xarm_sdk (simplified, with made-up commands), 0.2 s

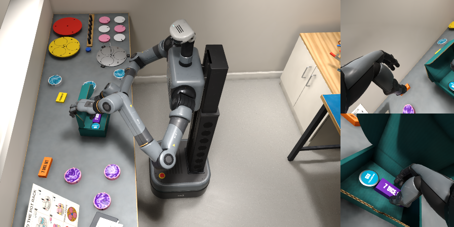R 548 12 900, 0 1 -100, 99 -13 0, 40, tips 17 17 124, 26 73 125, 6 73 124, -15 72 121. L 557 257 1203, 30 -10 -95, -89 32 -32, 59, tips 17 -9 124, 27 -84 124, 6 -84 124, -16 -85 121. Base. Camera 290 1207 2408, -9 -61 -79, -100 8 5
right.set_servo_cartesian([548.5, 12.0, 900.4, 179.9, -0.3, 82.5])
right.set_gripper_position(354)
right.move_thumb(16.8, 16.8, 123.9)
right.move_index(25.9, 73.5, 124.8)
right.move_middle(5.6, 73.1, 124.5)
right.move_ring(-14.8, 72.1, 121.2)
left.set_servo_cartesian([556.8, 256.5, 1202.5, -161.4, 0.2, -109.6])
left.set_gripper_position(521)
left.move_thumb(17.2, -8.7, 123.5)
left.move_index(26.9, -83.9, 124.3)
left.move_middle(5.6, -84.2, 124.1)
left.move_ring(-16.0, -84.6, 120.7)
base.move(0.0, 0.0, 0.0)

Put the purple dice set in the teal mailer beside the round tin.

right.set_servo_cartesian([536.2, 14.3, 941.3, 180.0, -0.2, 82.6])
right.set_gripper_position(410)
right.move_thumb(16.8, 13.8, 123.9)
right.move_index(25.9, 77.5, 124.8)
right.move_middle(5.6, 78.1, 124.4)
right.move_ring(-14.8, 77.1, 121.2)
left.set_servo_cartesian([557.1, 256.4, 1202.4, -161.4, 0.2, -109.6])
left.set_gripper_position(524)
left.move_thumb(17.2, -8.9, 123.4)
left.move_index(26.8, -83.6, 124.3)
left.move_middle(5.6, -84.1, 124.1)
left.move_ring(-15.9, -84.8, 120.7)
base.move(0.1, 0.0, 0.0)
